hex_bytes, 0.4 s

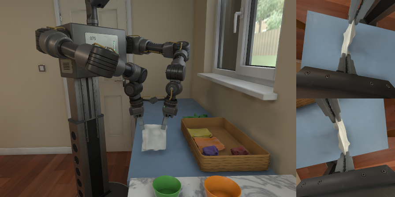R -37 353 884, 18 98 0, -2 0 -100, 4. L 72 354 883, -26 97 0, 2 0 100, 4. Base. Camera 1299, 0 22 98, 100 2 0

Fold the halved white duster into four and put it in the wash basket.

7299246E388A80D510F1E97280A76D8C480B507FFF800800800
